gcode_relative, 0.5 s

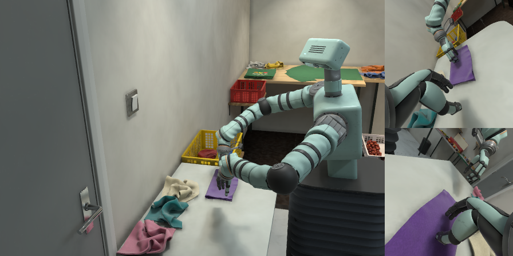R 482 5 151, -1 2 -100, -5 100 2, 39, tips 12 14 104, 18 65 105, 4 65 106. L 437 215 212, 3 -5 -100, -57 82 -6, 34, tips 13 -16 105, 18 -62 105, 3 -62 105. Base. Camera 147 1504 997, 29 -89 -36, -95 -29 -3

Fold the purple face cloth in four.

T1 G91 G1 X2.9 Y11.0 Z-29.1 A0.1 B-0.4 C0.5 S39.4
T2 G91 G1 X-0.5 Y-0.2 Z0.3
